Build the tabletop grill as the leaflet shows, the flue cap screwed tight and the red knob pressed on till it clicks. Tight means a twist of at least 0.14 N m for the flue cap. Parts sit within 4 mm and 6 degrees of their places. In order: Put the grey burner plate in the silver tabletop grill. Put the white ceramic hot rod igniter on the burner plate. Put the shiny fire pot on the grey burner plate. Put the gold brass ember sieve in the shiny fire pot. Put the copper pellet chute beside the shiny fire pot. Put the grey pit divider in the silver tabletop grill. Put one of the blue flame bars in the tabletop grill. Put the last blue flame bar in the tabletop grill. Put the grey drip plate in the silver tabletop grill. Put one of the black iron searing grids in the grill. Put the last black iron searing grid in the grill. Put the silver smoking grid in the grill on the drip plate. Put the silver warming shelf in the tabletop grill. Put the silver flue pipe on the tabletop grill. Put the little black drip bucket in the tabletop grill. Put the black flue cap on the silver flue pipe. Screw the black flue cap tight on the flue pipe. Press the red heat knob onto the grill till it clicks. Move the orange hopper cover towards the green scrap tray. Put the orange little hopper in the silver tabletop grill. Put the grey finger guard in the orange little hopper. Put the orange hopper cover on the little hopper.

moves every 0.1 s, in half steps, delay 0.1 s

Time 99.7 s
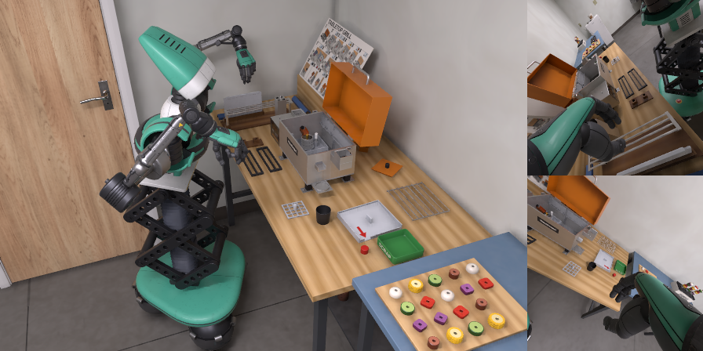C536 R474724572500600500597500523034t515522625i524571625m507571625r490540566l479539559e392732545 L472763804501600499461501592026t515474624i523433626m506433625r490460566l478461560e395732790

L482558539
L492548520504504503500
L497528506
hold
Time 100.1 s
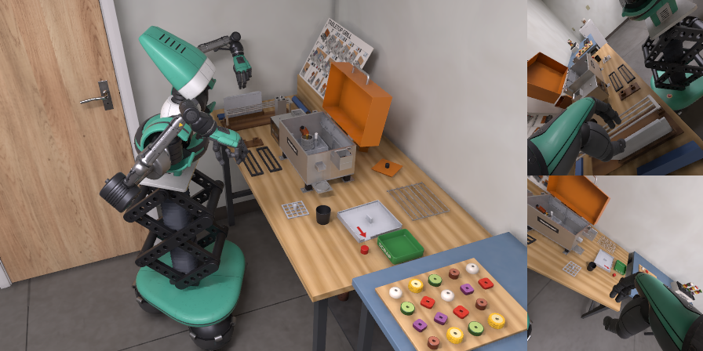C536 R474724572500600500597500523034t515522625i524571625m507571625r490540566l479539559e392732545 L468776814500600500466500594026t515474624i523433626m506433625r490460566l478461560e397733790

hold
hold
hold
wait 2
L505522502499500498500
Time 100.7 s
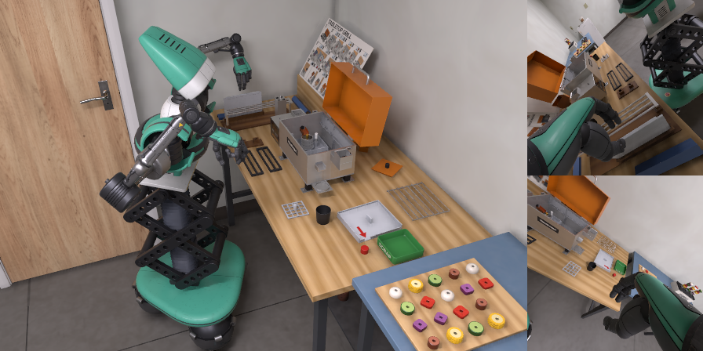C536 R474724572500600500597500523034t515522625i524571625m507571625r490540566l479539559e392732545 L468776814500600500466500594026t515474624i523433626m506433625r490460566l478461560e396733790

L512544505501502497500
L510550506
L505542502
L503536501
